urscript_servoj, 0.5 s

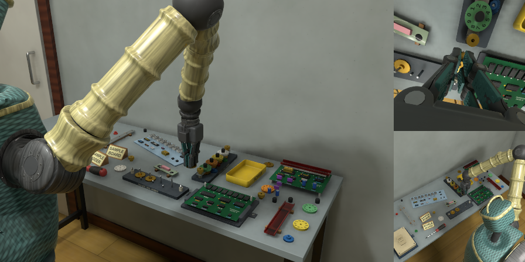R joints 153 34 8 125 -55 -42 45, 594 -325 98, 2 0 -100, -12 -99 0, 7. Torso joints 546. Base. Camera -483 -908 715, 82 43 -38, 46 -89 0
servoj([2.6742, 0.5895, 0.1383, 2.1739, -0.9657, -0.7356, 0.7768])
rq_move(239)
set_torso([0.546])
set_base([0.000, 0.000, 0.0000])

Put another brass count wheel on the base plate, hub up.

servoj([2.7163, 0.5296, 0.1049, 2.3561, -1.0389, -0.6140, 0.9267])
rq_move(255)
set_base([0.000, 0.000, -0.0001])
